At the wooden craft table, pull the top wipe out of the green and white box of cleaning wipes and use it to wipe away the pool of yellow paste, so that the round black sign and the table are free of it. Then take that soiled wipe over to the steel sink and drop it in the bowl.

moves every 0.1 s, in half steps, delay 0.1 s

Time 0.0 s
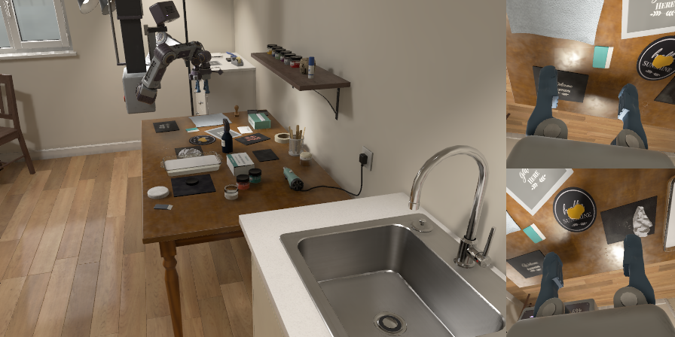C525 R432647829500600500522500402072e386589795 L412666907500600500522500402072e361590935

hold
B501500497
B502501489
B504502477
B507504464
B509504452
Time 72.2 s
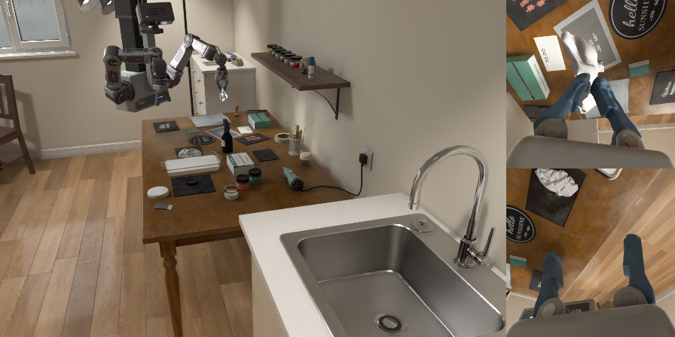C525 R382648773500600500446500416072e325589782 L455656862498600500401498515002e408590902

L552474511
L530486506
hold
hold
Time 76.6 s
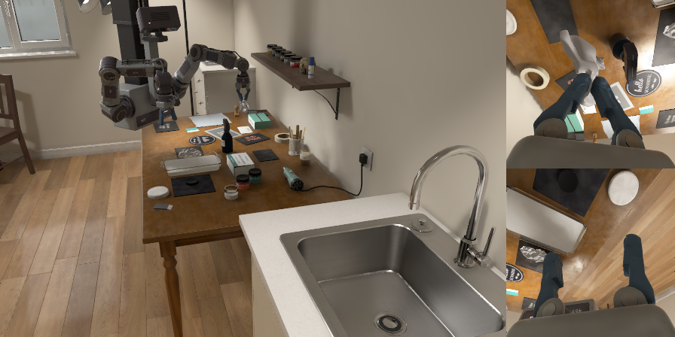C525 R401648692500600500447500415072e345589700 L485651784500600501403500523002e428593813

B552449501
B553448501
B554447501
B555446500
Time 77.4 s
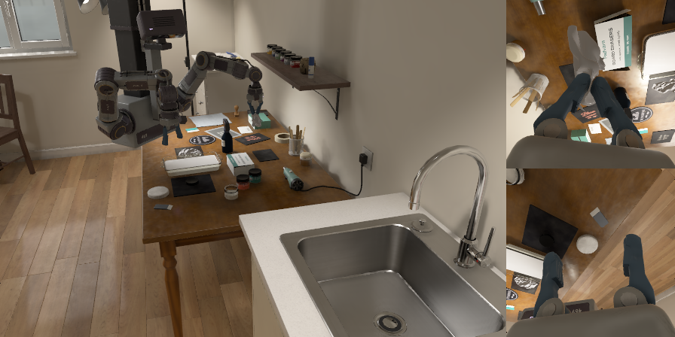C525 R416648632500600500447500415072e359589640 L499651724500600501403500522002e443593753

B558443501
B558443500
B559443500
B558443500
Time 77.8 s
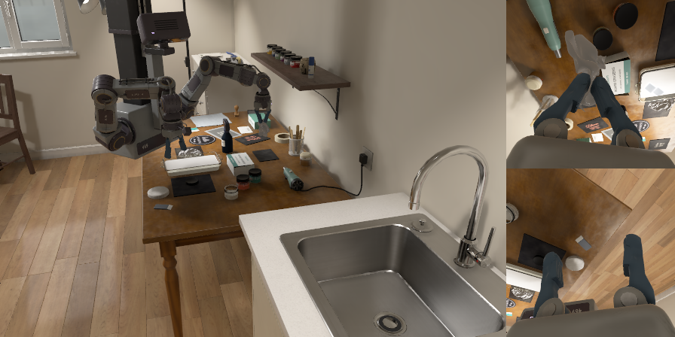C525 R424648600500600500447500415072e367589608 L506651692500600501403500522002e450593721

B558443501
B558443501
B558443500
B557443500
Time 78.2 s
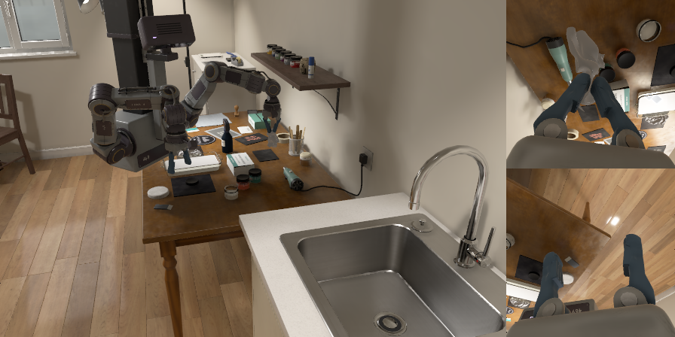C525 R432648567500600500447500415072e375589575 L514651660500600501402500522002e458593689

B556444500
B556445501
B555447501
B554447501
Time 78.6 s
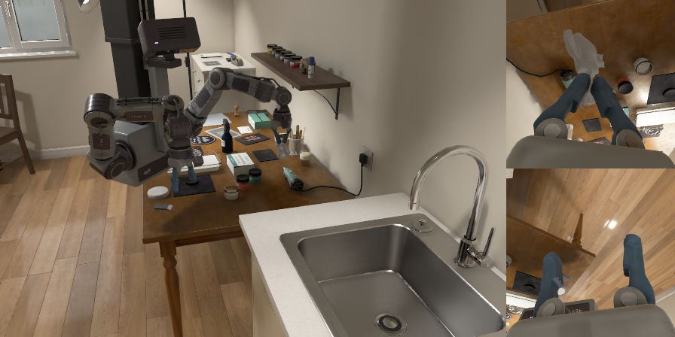C525 R439648536500600500447500415072e383589544 L522651628500600501402500522002e466593657

B553448500
B552449500
B550451500
B549452501
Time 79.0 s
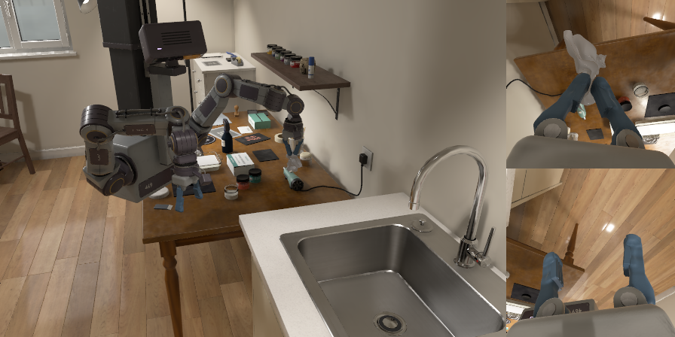C525 R447647506500600500447500415072e390589514 L529651598500600501402500522002e473593628

B548453501
B546454500
B544456500
B542458500
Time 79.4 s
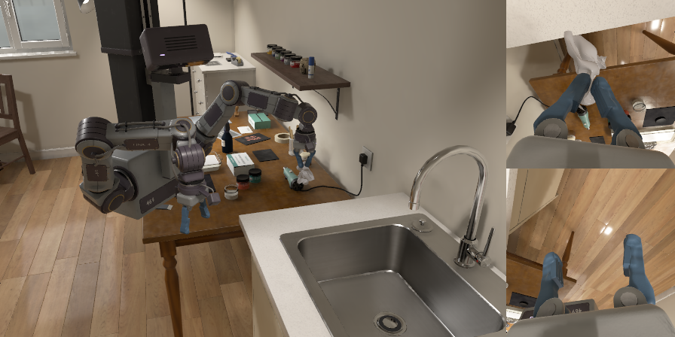C525 R454647479500600500448500415072e397589487 L536650572500600501402500522002e479593601

B541460501
B539462500
B537464500
B535466500
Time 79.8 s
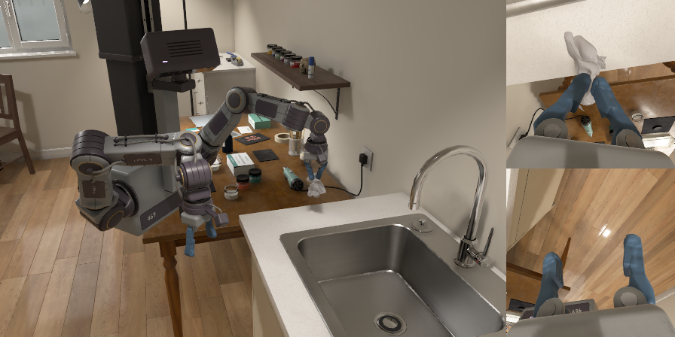C525 R459647456500600500448500415072e402589464 L542650549500600501402500522002e485593578

B533468501
B530470501
B528472500
B526475500
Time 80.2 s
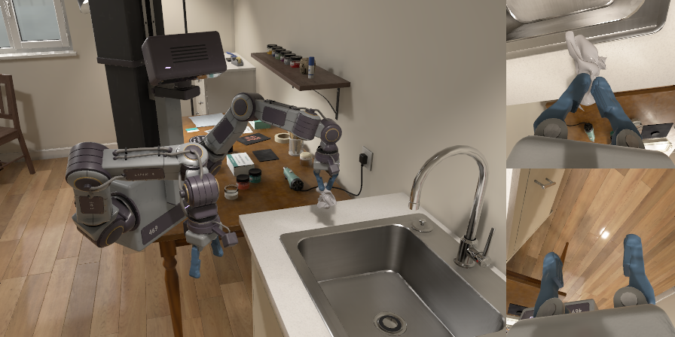C525 R464647438500600500448500415072e407589446 L546650531500600501402500522002e490593560

B523477500
B521480500
B518482500
B516484500
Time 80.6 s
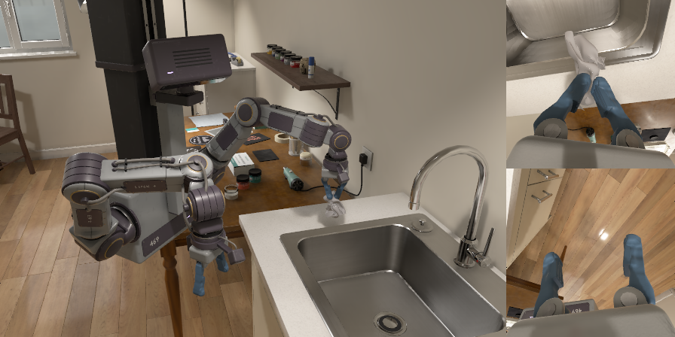C525 R467647425500600500448500415072e410589432 L550650517500600501402500522002e493593547

B513487500
B511489500
B508492500
B506495500
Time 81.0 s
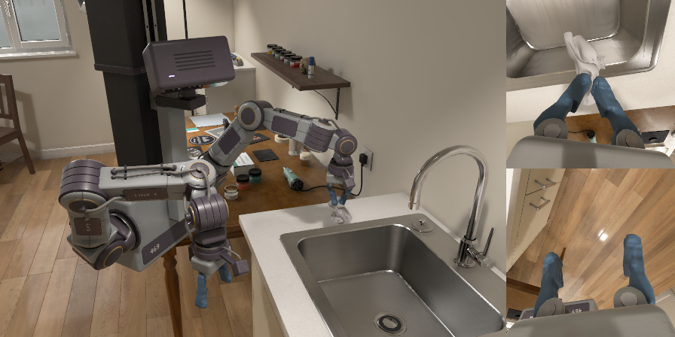C525 R469647417500600500448500415072e412589425 L551650510500600501402500522002e495593539

hold
hold
hold
hold
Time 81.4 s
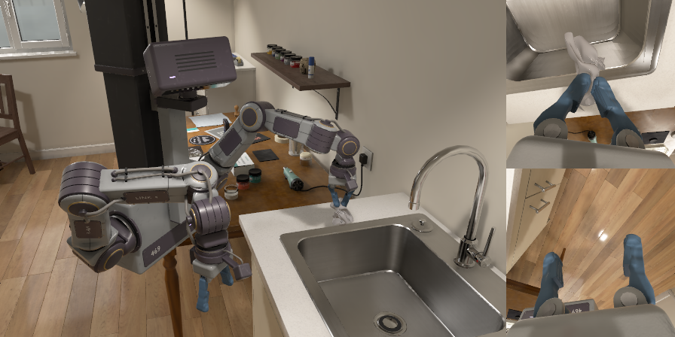C525 R470647415500600500448500415072e413589423 L552650508500600501402500522002e496593537

hold
hold
hold
L504518488
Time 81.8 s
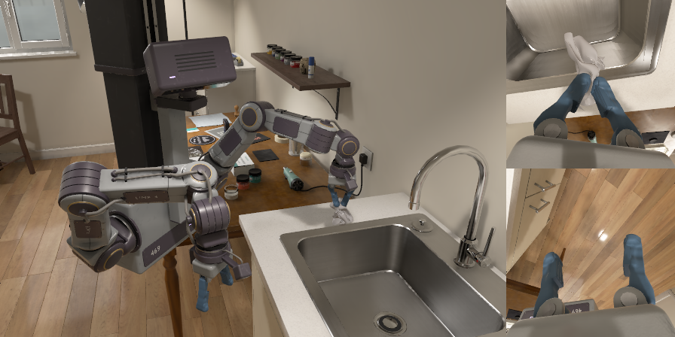C525 R470648415500600500448500415072e413589423 L552650508500600501402500522002e496593537

L508538476
L512566458
L515584448
L517596440
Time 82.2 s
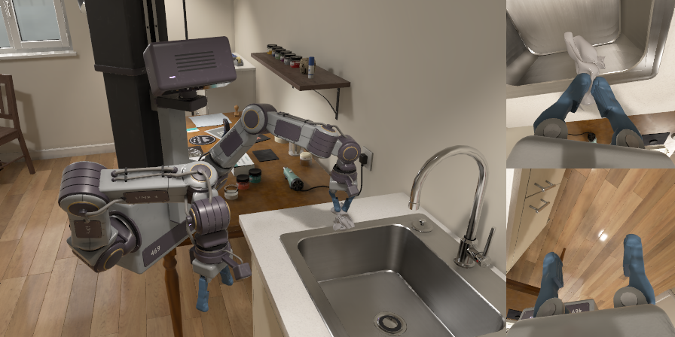C525 R470648415500600500448500415072e413589423 L553655505500600501402500522002e498595536

L517602436
L517604434
L517602434
L515592440
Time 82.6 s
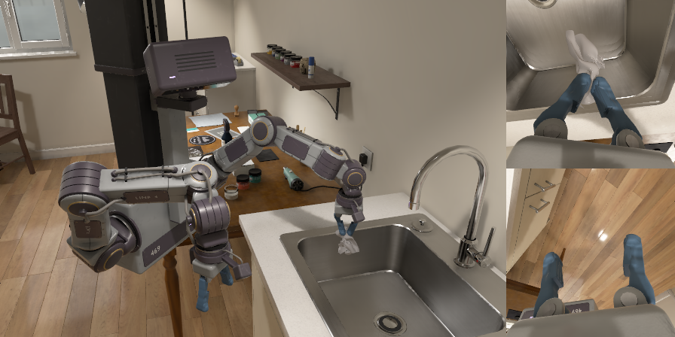C525 R470648415500600500448500415072e413589423 L556669496500600502402499521002e504603530

L514578450
L510554466
hold
hold
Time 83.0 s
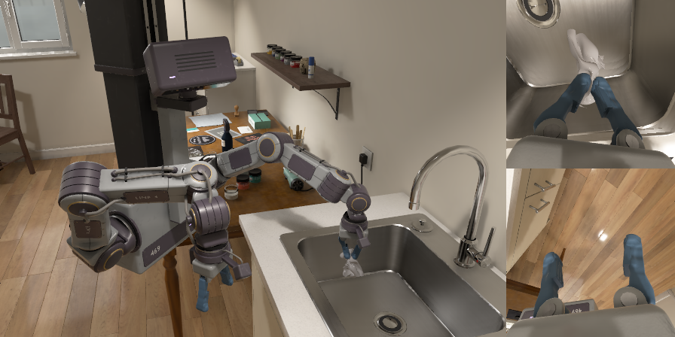C525 R470647415500600500448500415072e413589423 L558682488500600501402499521002e507612523

hold
hold
hold
L500500500500500500538
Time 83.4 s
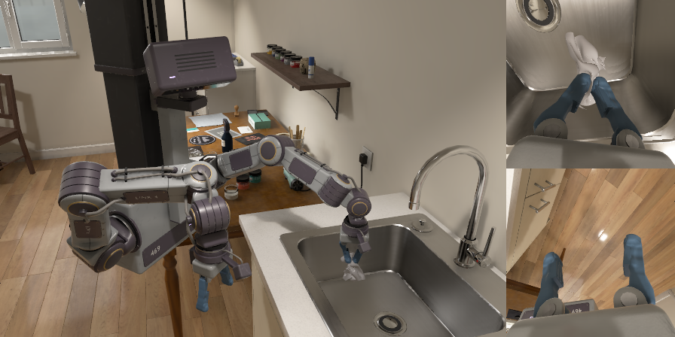C525 R470648415500600500448500415072e413589423 L558683487500600501402500522002e508613522

hold
hold
hold
hold
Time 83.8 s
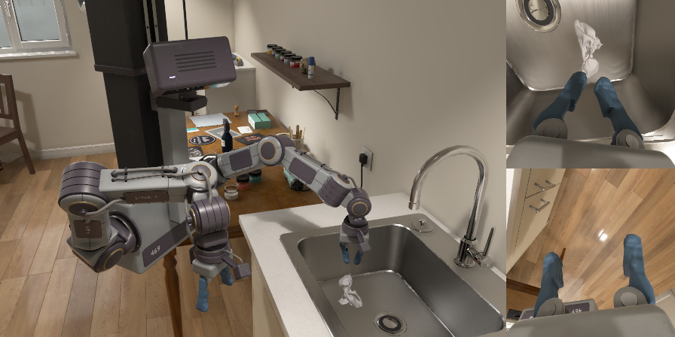C525 R470648415500600500448500415072e413589423 L558683487500600501402500522015e508613523

hold
hold
hold
L500498500500500500503
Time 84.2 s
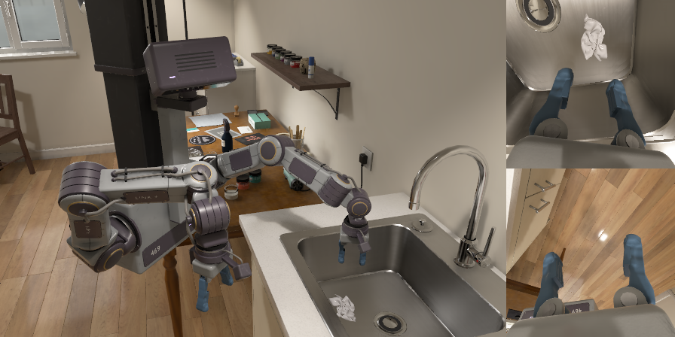C525 R470648415500600500448500415072e413589423 L558683487500600501402500522040e508613523

L498480500
L496456498500500500509
L492424498
L488398496500500500506
